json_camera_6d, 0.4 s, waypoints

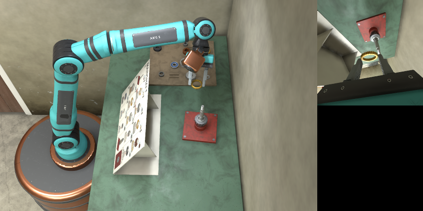R 160 -95 1460, -7 94 34, 98 13 -13, 47. Base. Camera 1399, -4 -56 -83
{"arm": {"position": [0.160, -0.095, 1.460], "rotation": [0.168, -0.329, 0.929, 0.983, 0.127, -0.132], "gripper": 0.047}, "base": [0.000, 0.000, 0.000]}

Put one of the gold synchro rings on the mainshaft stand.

{"arm": {"position": [0.180, -0.026, 1.425], "rotation": [0.253, -0.304, 0.919, 0.956, 0.223, -0.189], "gripper": 0.037}, "base": [0.000, 0.000, 0.000]}
